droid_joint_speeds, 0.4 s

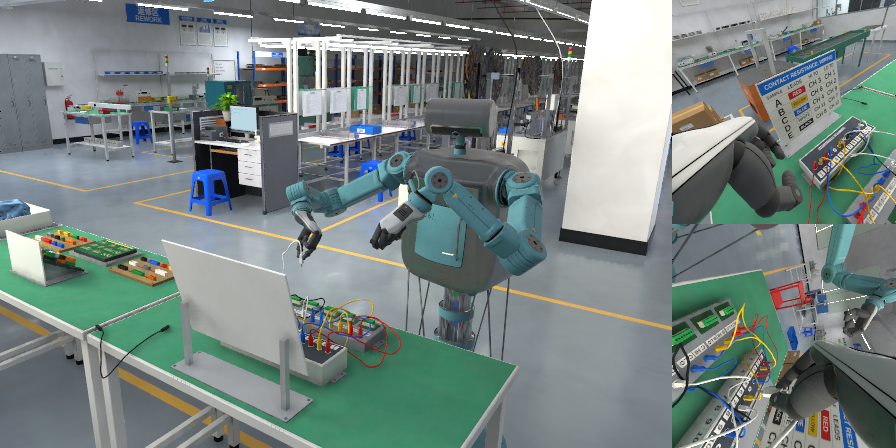R joints 43 48 -28 103 87 -69 -78, 519 -224 260, 55 11 -83, -13 99 4, 0, tips 16 37 123, 16 58 125, 7 45 63. L joints 68 33 -36 105 62 -95 62, 520 131 383, -12 -45 -89, -99 -2 14, 11, tips 17 -29 106, 17 -65 108, 6 -43 74. Torso joints 380. Base. Camera 1469 1046 832, -62 -73 -28, -76 65 1

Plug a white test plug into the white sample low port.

[0.00, -0.12, -0.02, -0.65, 0.33, -0.24, -0.98, 1.00, 0.000, 0.000, 0.000, 0.000, 0.000, 0.000, 0.000, 0.000, 0.000, 0.00, 0.00, 0.00, 0.00, 0.00, 0.00, 0.00, 0.89, 0.000, 0.000, 0.000, 0.000, 0.000, 0.000, 0.000, 0.000, 0.000, 0.000, 0.000, 0.000, 0.000]
